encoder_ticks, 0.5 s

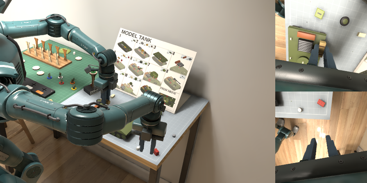R joints 108 62 -122 92 -82 74 -17, 474 -388 98, 1 -1 -100, 69 -72 1, 26. L joints 89 5 -100 75 -88 81 9, 477 -33 80, -1 1 -100, 88 48 -1, 14. Torso joints 370. Base. Camera -8 -1052 888, 45 70 -56, 87 -49 7
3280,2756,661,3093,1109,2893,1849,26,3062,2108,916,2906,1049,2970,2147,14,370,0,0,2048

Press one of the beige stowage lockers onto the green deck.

3279,2756,661,3093,1110,2893,1849,26,3055,2105,906,2911,1036,2960,2157,9,370,0,0,2048
